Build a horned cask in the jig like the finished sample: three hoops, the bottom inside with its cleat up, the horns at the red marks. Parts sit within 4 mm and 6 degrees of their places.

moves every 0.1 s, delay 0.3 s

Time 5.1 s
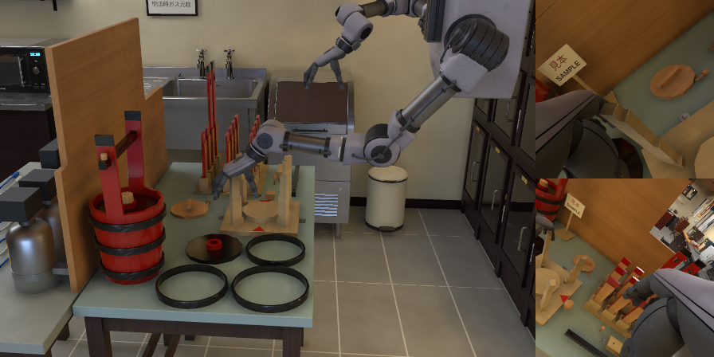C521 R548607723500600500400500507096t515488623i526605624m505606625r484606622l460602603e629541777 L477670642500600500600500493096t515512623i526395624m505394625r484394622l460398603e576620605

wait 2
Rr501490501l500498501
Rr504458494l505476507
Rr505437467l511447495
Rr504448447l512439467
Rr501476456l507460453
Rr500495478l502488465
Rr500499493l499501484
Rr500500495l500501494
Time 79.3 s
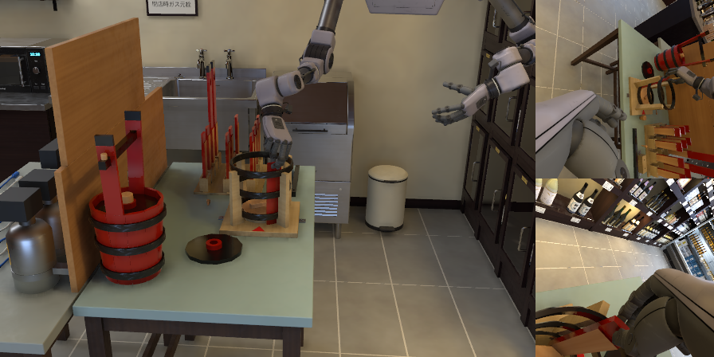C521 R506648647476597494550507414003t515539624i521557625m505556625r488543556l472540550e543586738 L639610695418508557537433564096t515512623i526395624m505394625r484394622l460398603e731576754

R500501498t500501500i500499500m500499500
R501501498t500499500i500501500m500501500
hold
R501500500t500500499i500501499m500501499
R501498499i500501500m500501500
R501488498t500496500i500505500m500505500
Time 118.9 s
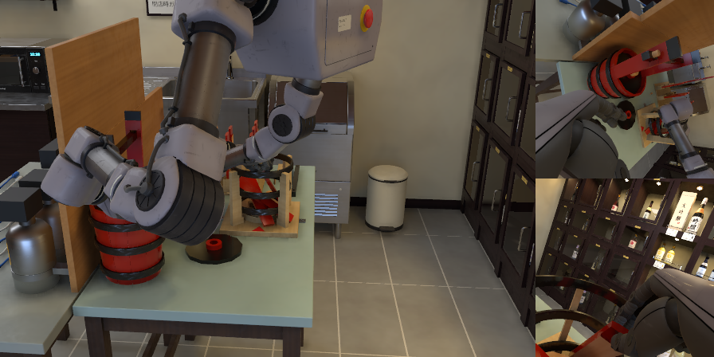C521 R496654650536583542585452521007t515535625i521557626m505556626r489540566l473538559e516596578 L440610516575508566553433448096t515512623i526395624m505394625r484394622l460398603e475576412

Rt506541477i498481490m500482488
R500500500t506539478i498480490m500481489r500500497
Ri498479490r500500497l500500498
Rt506538479m500480489l500500498
Rr500500497l500500498
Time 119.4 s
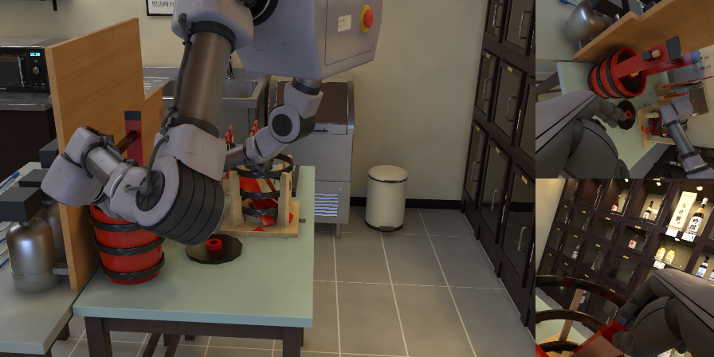C521 R496654650536583542585452521003t515538624i521556625m505555625r489540563l473538557e516596578 L440610516575508566553433448096t515512623i526395624m505394625r484394622l460398603e475576412

Ri498478490r500501497l500500498
hold
R501499501499500501500r500501498l500501498
R503496503498500503500
R505494505497501504500r500501498l500501498
R505493506497501504500
R505493506497501504500
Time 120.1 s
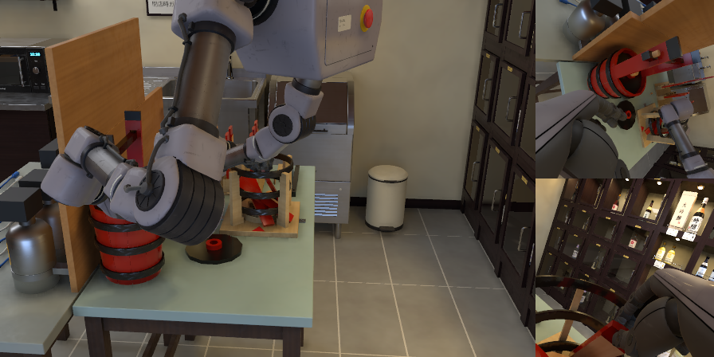C521 R497653650535584541586453522003t515538624i521556626m505555625r488541558l473538553e516596578 L440610516575508566553433448096t515512623i526395624m505394625r484394622l460398603e475576412

R505494505497501504500r500501499l500501499
R505494506497501504500
R505493506497501504500
R505493506497501505500
R506494506496501504500
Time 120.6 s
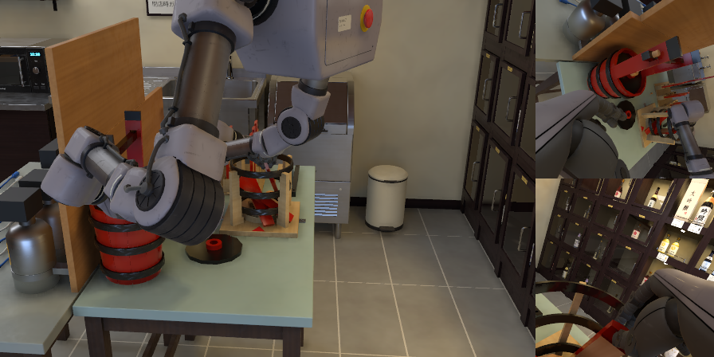C521 R499650653529589536589462523003t515538624i521556626m505555625r488543556l472539551e521597579 L440610516575508566553433448096t515512623i526395624m505394625r484394622l460398603e475576412

R506494507496500504500
R505493507497500504500
R505493506497501504500
R505494507496501504500
R506494508496500504500
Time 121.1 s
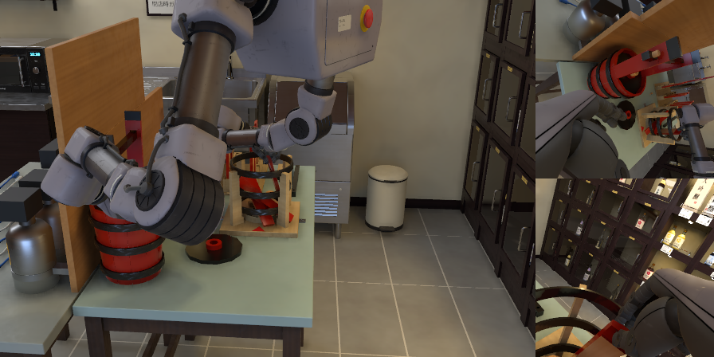C521 R502646656522593529593471524003t515538624i521556626m505555625r488543555l472540551e526598582 L440610516575508566553433448096t515512623i526395624m505394625r484394622l460398603e475576412

R506493508496500504500
R507492509495500505500
R508491511495499505500
R509490512494498505500
R510491513494497505500
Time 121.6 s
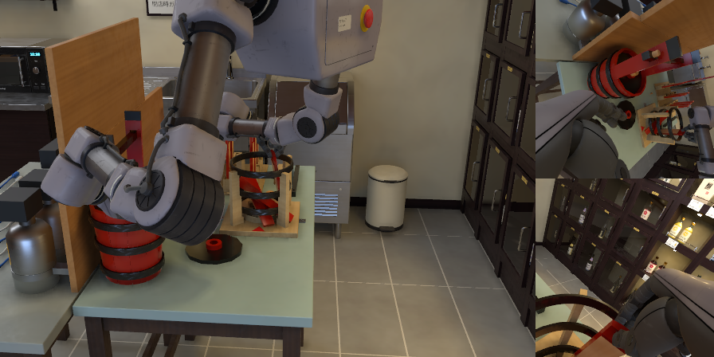C521 R505643660515596522595480525003t515538624i521556626m505555625r488543555l472540551e531598586 L440610516575509566553433448096t515512623i526395624m505394625r484394622l460398603e475576412

R510491514494496505500
R509492512494496505500
R509492512494496505500
R508493512495495504500
R508493512495495504500
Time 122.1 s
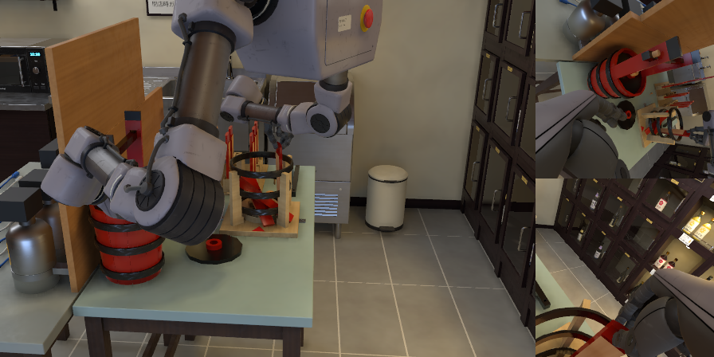C521 R509638667505599511595492532003t515538624i521556626m505555625r488543555l472540551e539596594 L440610516575508566553433448096t515512623i526395624m505394625r484394622l460398603e475576412

R508494512495495505500
R508494512495495505500
R507494512496495504500
R506494511496495504500
R506496510496495504500
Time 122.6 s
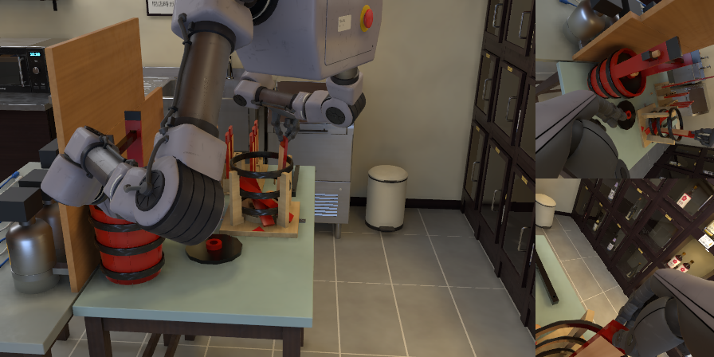C521 R513635673496600501591503541003t515538624i521556626m505555625r488543555l472540551e549592603 L440610516575508566553433448096t515512623i526395624m505394625r484394622l460398603e475576412

R505497507497496504500
R503498504
hold
R500499501
hold
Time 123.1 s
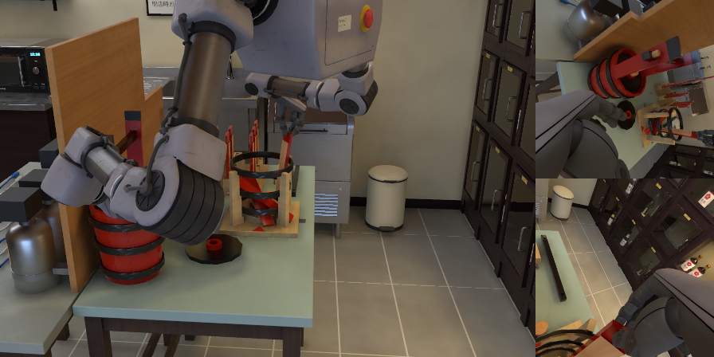C521 R516632678489599494587513548003t515538624i521556626m505555626r488543555l472540551e558587611 L440610516575508566553433448096t515512623i526395624m505394625r484394622l460398603e475576412

R500499500500499500500
R500500500
hold
hold
hold
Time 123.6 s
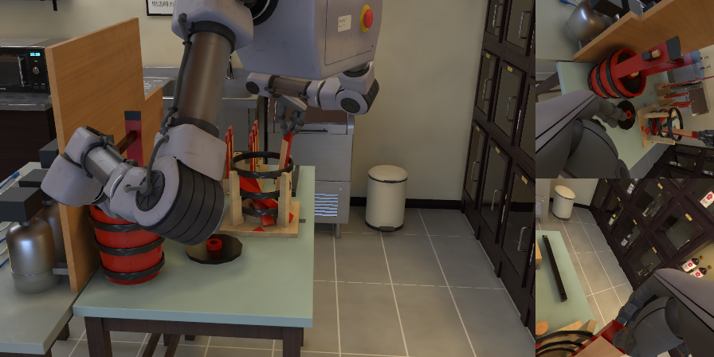C521 R516632678489599494587513548003t515538624i521556626m505555626r488543555l472540551e559586612 L440610516575508566553433448096t515512623i526395624m505394625r484394622l460398603e475576412

R500500500501500499500
R500500499502499498500
R499501499502499498500
R499506499
R499511499
R499513499
R499512500501500499500
